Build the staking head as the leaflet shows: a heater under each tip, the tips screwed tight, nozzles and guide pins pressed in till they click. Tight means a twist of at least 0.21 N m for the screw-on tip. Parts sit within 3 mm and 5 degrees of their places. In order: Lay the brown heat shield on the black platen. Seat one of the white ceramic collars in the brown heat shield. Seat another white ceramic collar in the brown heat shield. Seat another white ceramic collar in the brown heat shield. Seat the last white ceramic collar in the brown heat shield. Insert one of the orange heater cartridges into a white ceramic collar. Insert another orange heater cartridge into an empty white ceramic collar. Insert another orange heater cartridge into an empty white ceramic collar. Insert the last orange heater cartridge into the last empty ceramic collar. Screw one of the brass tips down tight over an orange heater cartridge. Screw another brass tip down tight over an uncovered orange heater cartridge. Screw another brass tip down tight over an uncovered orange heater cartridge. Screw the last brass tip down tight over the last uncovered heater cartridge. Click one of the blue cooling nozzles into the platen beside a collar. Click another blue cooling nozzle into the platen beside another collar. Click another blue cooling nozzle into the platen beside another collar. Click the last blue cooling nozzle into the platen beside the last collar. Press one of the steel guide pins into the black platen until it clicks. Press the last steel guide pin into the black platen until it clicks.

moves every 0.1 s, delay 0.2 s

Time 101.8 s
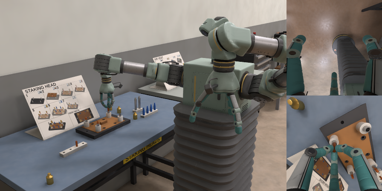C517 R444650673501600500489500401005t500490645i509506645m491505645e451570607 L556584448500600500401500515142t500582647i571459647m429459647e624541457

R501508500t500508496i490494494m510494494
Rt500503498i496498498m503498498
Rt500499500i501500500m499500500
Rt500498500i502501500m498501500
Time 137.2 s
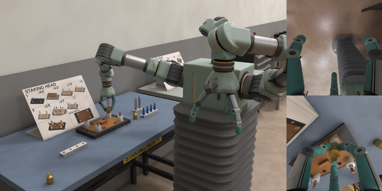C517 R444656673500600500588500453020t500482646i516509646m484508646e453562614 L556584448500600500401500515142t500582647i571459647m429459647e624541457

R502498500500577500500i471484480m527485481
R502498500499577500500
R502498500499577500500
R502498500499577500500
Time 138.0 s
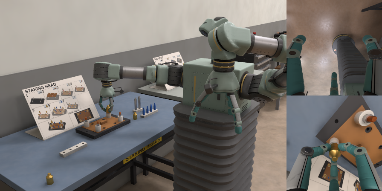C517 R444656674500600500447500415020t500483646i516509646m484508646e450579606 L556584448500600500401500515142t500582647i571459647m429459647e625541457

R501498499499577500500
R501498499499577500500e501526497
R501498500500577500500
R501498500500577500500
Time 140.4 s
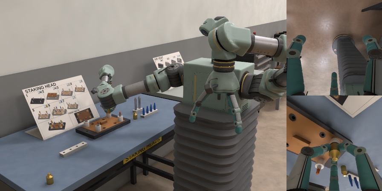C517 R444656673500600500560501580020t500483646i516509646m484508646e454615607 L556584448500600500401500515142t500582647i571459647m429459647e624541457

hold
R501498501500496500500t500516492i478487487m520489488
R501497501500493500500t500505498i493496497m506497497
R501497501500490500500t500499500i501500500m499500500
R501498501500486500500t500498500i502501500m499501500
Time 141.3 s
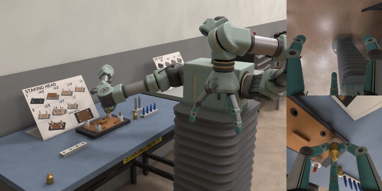C517 R444656673500600500545500589026t500480646i518511646m481509646e453613607 L556584448500600500401500515142t500582647i571459647m429459647e624541457

R502498501500424500500t500494500
R502498501500423500500m498501500
R501499500500423500500i501501500
R501499500500423501500
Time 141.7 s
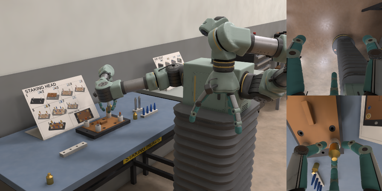C517 R444656673500600499468501595044t500470646i526515646m473515646e451605605 L556584448500600500401500515142t500582647i571459647m429459647e624541457

R501499500500423501500
R501498500501423501500e497468499
R501498500501423500500
R501498500501423500500
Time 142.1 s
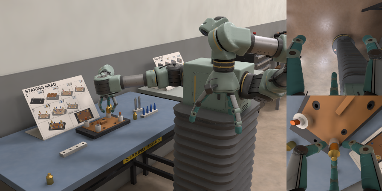C517 R444656673500600499403500526046t500469647i527515646m473516646e450593605 L556584448500600500401500515142t500582647i571459647m429459647e624541457

R502498500501423500500
R502498500500423500500
R502498500500423500500
R501498500500423500500
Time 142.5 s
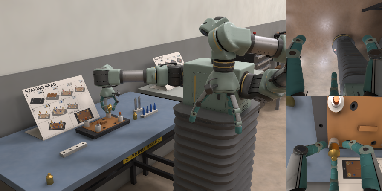C517 R444656673500600500413500452046t500469647i527516646m473516646e449586605 L556584448500600500401500515142t500582647i571459647m429459647e624541457

R501498500500423501500
R501498500500423501500t500504500i497498500m503498500
R501499500500423501500t500505500i496498500m504498500
R502499500501423500500i496498500m504498500
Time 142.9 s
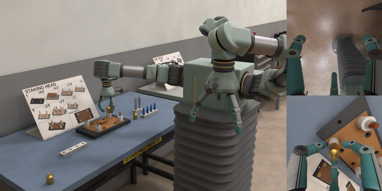C517 R444656673500600499481499402046t500469647i527516646m473516646e450576608 L556584448500600500401500515142t500582647i571459647m429459647e624541457

R501499500501423500500t500505498i493496497m507496497
R501498500501423501500t500501500i499499500m501499500
R502498500500423501500t500499501
R502498500500423501500t500502501i499500502m500500502
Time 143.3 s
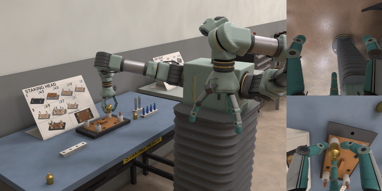C517 R444656673500600500572500430032t500476646i521512645m479512645e452565612 L556584448500600500401500515142t500582647i571459647m429459647e624541457

R502498500500423500500t500504501i497498501m503498501
R501498500500428500500t500505500i496498500m504498500
R501498500500451500500t500506500i495497500m505497500
R501499500500477500500t500506500i495497500m505497500
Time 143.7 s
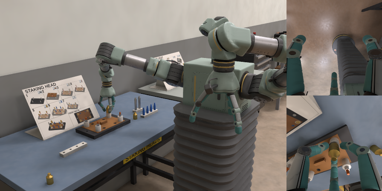C517 R444656673500600499599500510030t500478647i520511647m480511647e456555619 L556584448500600500401500515142t500582647i571459647m429459647e624541457

R501499500500497500500t500501500i495497500m502499500
R501499500500509500500t500509495i489493494m512494494
R501499500500530500500t500519490i479487486m523488486
R501499500500551500500t500526485i471483478m530483478
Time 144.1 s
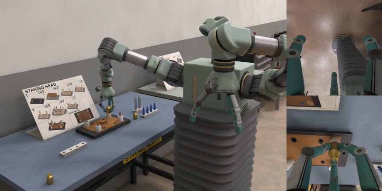C517 R444656673500600499592500538024t500481648i517510648m482510647e457554620 L556584448500600500401500515142t500582647i571459647m429459647e624541457

R502498500500567500500t500524486
R502498500500574500500m528482480
R502498500500576500500m527482480
R502498500500577500500
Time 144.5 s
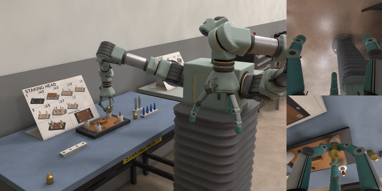C517 R444656673500600499599500484020t500483646i515510646m485510646e453561615 L556584448500600500401500515142t500582647i571459647m429459647e624541457

R501498500500577500500
R501498500500577500500
R501498500500577500500
R501498500500577500500
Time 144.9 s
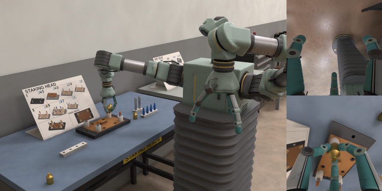C517 R444656673500600500560500420020t500483646i515509646m485510646e451568611 L556584448500600500401500515142t500582647i571459647m429459647e624541457

R501498500500577500500
R501498500499577500500e498525492
R501498500499577500500m526481480 Le497500500
R501498500499577500500
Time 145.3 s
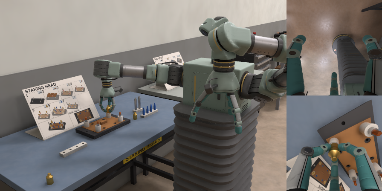C517 R444656673500600500477500403020t500483646i515510646m485510646e450578607 L556584448500600500401500515142t500582647i571459647m429459647e624541457

R501498500500577500500
R501498500500577500500
R501498500500577500500
R501498500499577500500
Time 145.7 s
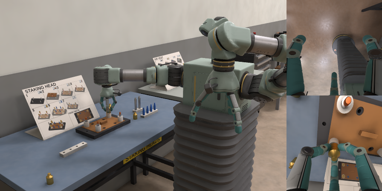C517 R444656673500600500406500465020t500482646i515509646m485510646e449589605 L556584448500600500401500515142t500582647i571459647m429459647e624540457

R501498500499577500500
R501498500500577500500
R501498500500577500500i473482480m526481481
R502498500500577500500
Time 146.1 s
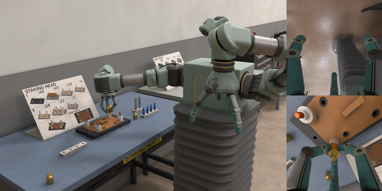C517 R444656673500600499408500540020t500482646i515510646m484510646e450596605 L556584448500600500401500515142t500582647i571459647m429459647e624541457

R502498500500577500500
R502498500500577500500
R501498500500577500500
R501498500500574500500
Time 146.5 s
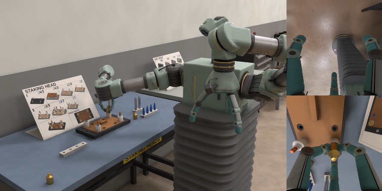C517 R444656673500600499472501596020t500482646i515509646m484510646e451606605 L556584448500600500401500515142t500582647i571459647m429459647e624541457

R501498500500553500500
R501498500500530501500
Rm526480480
hold
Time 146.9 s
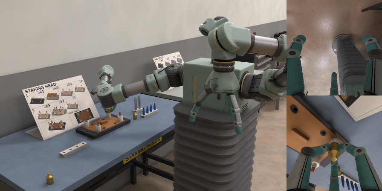C517 R444656673500600499554500584020t500482646i515509646m484510646e454615607 L556584448500600500401500515142t500582647i571459647m429459647e624541457

hold
hold
R501497500500496500500t500512494i486490491m514489492
R501497500500494500500t500501500i499500500m501500500
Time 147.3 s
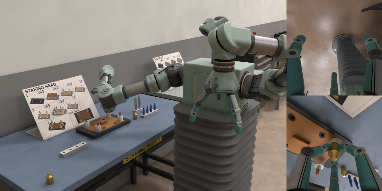C517 R444656673500600499559501581020t500482646i515510646m484510646e454616608 L556584448500600500401500515142t500582647i571459647m429459647e624541457

R501498500500491500500t500499500i501501500m499501500
R502498500500487500500t500498500i502501500m498501500
R502498500500469500500t500497499i503501499m498501499
R502498500500449500500t500492500i508503500m494504500
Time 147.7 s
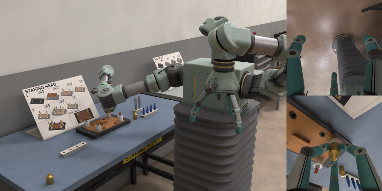C517 R444656673500600499554501584025t500480647i516512647m482511647e454615607 L556584448500600500401500515142t500582647i571459647m429459647e624541457

R502498500500433501500t500490500i511504500m492505500
R501498500500426501500i508503500
R501498500501424501500
R501499500501423501500i501500500e494471494
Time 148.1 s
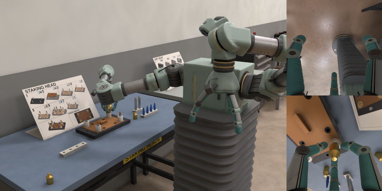C517 R444656673500600499500501600041t500471646i525515646m476514646e452610606 L556584448500600500401500515142t500582647i571459647m429459647e624541457

R501499500501423501500
R502499500500423500500
R502498500500423500500
R501498500500423500500
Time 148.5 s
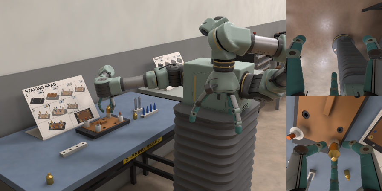C517 R444656673499600499417500556046t500469646i527515646m473516646e450598605 L556584448500600500401500515142t500582647i571459647m429459647e624540457

R501498500501423500500
R501498500501423501500
R502498500501423501500
R502498500500423501500
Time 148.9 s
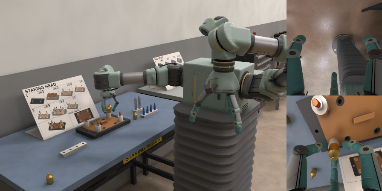C517 R444656673500600499402500482046t500469646i527515646m473516646e449591605 L556584448500600500401500515142t500582647i571459647m429459647e624540457

R502499500500423500500e501471505
R501499500500423500500
R501498500501423500500
R501498500501423501500t500504500i497498500m503498500
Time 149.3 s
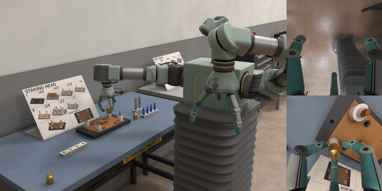C517 R444656673500600499461499408046t500469646i527515646m473516646e450579607 L556584448500600500401500515142t500582647i571459647m429459647e625540457

R501498500501423501500i496498500m504498500
R501498500500424501500t500504500i496498500m504498500e507469512
R501498500500424500500t500505499i493496498m507496498
R502499500500423500500t500501500i499499500m501499500
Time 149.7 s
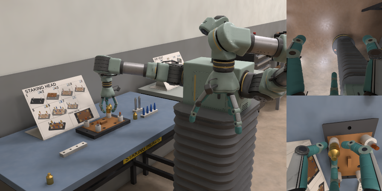C517 R444656673500600499535499406039t500473646i524514646m476514646e450572609 L556584448500600500401500515142t500582647i571459647m429459647e625540457

R502498501501423501500
R501498500500423501500t500503501i498499501m501499501
R501498500500423501500m503498501
R501498500500427501500t500505500i496498500m504498500
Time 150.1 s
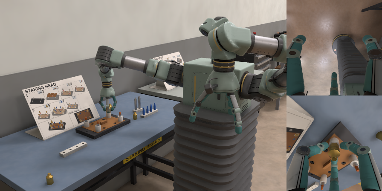C517 R444656673500600499594500467034t500475646i522512646m478513646e453562614 L556584448500600500401500515142t500582647i571459647m429459647e624541457

R501499500501450501500t500506500i496498500m504497500
R502499500501477500500t500505500i496498500m505497500
R502499500500497500500t500500499i499500500
R502499500500509500500t500509495i489494494m511494494
